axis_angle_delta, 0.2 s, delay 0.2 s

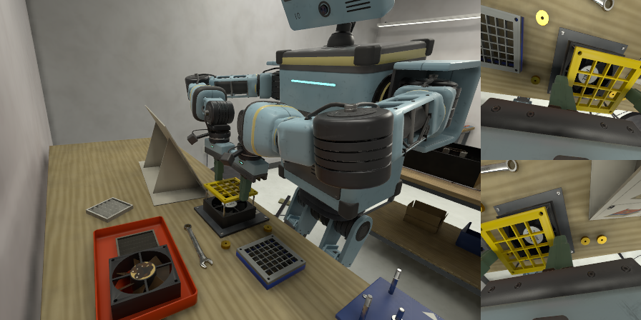R 325 -125 106, -2 4 -100, 12 -99 -5, 0. L 306 12 105, 1 -5 -100, 12 -99 5, 0. Base. Camera 626 533 432, -47 -82 -34, -88 47 8

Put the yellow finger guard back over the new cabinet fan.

right position: -0.2 0.3 -0.5; rotation: 0.81 0.09 -0.59 1.3; gripper: 0.0
left position: 0.2 -0.4 -0.4; rotation: -0.82 -0.09 -0.57 1.3; gripper: 0.0
base: 0.0 0.0 0.0
